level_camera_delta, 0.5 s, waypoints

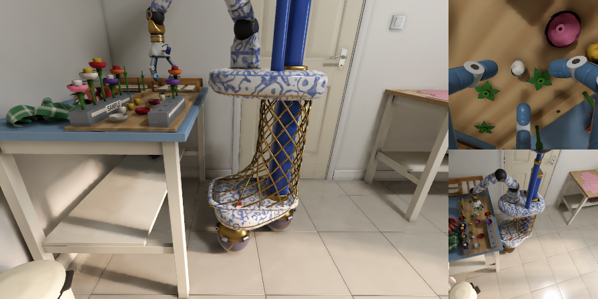R -289 96 1059, 1 100 -3, -98 0 -19, 61, tips 0 -38 141, 33 19 141, -33 20 140. Base. Camera 1015, 0 39 92, 100 -1 0

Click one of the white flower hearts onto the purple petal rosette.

R489555523503502501500t500499500i500500500m500500500
